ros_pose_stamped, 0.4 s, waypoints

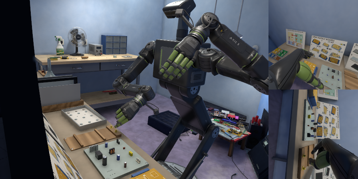R 453 46 58, 53 -45 -72, 71 70 9, 6, tips 15 32 124, 16 62 126, 6 43 74, -10 40 66, -21 39 59. L 438 329 388, 36 -42 -83, -76 -65 1, 96, tips 15 12 123, 21 -106 124, 4 -106 125, -13 -107 122, -28 -104 102. Base. Camera 919 828 513, -55 -78 -29, -82 56 5
right_pose: {position: {x: 0.4527, y: 0.0462, z: 0.0578}, orientation: {x: 0.374, y: 0.848, z: -0.107, w: 0.361}}
right_gripper: {position: 0.0059}
right_thumb: {thumb_x: 0.0153, thumb_y: 0.0317, thumb_z: 0.1240}
right_index: {index_x: 0.0156, index_y: 0.0619, index_z: 0.1255}
right_middle: {middle_x: 0.0058, middle_y: 0.0435, middle_z: 0.0737}
right_ring: {ring_x: -0.0100, ring_y: 0.0399, ring_z: 0.0659}
right_little: {little_x: -0.0210, little_y: 0.0392, little_z: 0.0593}
left_pose: {position: {x: 0.4377, y: 0.3293, z: 0.3876}, orientation: {x: 0.871, y: -0.398, z: 0.260, w: 0.123}}
left_gripper: {position: 0.0960}
left_thumb: {thumb_x: 0.0150, thumb_y: 0.0120, thumb_z: 0.1231}
left_index: {index_x: 0.0211, index_y: -0.1057, index_z: 0.1242}
left_middle: {middle_x: 0.0040, middle_y: -0.1062, middle_z: 0.1253}
left_ring: {ring_x: -0.0125, ring_y: -0.1069, ring_z: 0.1215}
left_little: {little_x: -0.0281, little_y: -0.1044, little_z: 0.1022}
base: {forward: 0.0000, left: 0.0000, turn_left: 0.000}

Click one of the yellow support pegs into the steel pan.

right_pose: {position: {x: 0.4538, y: 0.0440, z: 0.0588}, orientation: {x: 0.473, y: 0.842, z: -0.074, w: 0.250}}
right_gripper: {position: 0.0072}
right_thumb: {thumb_x: 0.0153, thumb_y: 0.0307, thumb_z: 0.1240}
right_index: {index_x: 0.0156, index_y: 0.0629, index_z: 0.1255}
right_middle: {middle_x: 0.0058, middle_y: 0.0435, middle_z: 0.0747}
right_little: {little_x: -0.0210, little_y: 0.0392, little_z: 0.0603}
left_pose: {position: {x: 0.4378, y: 0.3293, z: 0.3874}, orientation: {x: 0.871, y: -0.398, z: 0.260, w: 0.122}}
